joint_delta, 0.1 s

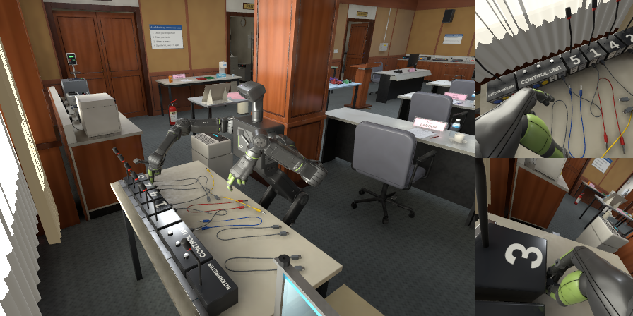R joints 95 23 -120 63 -101 96 -28, 581 -308 844, 14 -10 -98, -34 -94 5, 8, tips 13 34 125, 26 56 127, 7 57 126, -10 42 57, -22 41 52. L joints 72 77 -36 106 -78 102 -137, 379 345 1078, -33 -36 -87, -93 -1 36, 96, tips 15 12 123, 23 -106 124, 6 -106 125, -10 -40 66, -21 -39 60. Torso joints 364. Base. Camera 978 1203 1642, -51 -76 -40, -83 56 0

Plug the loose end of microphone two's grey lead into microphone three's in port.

R508507501514502506504532t502484499i498520499m500519499r500498507l501498506 L500499500499499500500500t500500500i499500500m500500500r500500500l500500500
